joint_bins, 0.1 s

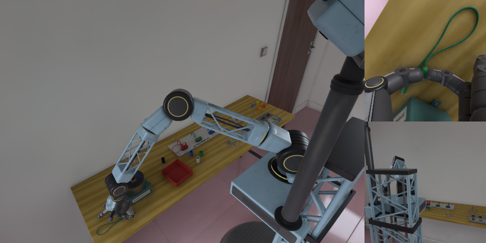R joints -37 64 24 84 -46 33 47, 545 631 7, 12 9 -99, 77 62 15, 4, tips 0 -16 158, 30 106 172, 0 12 160, -30 109 169. Torso joints 587. Base. Camera -171 717 1051, 65 -48 -59, -62 -79 -5

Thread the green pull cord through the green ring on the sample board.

128 126 128 129 130 129 129 0 128 128 128 128 128 128 128 128 128 128 128 128 128 128 128 128
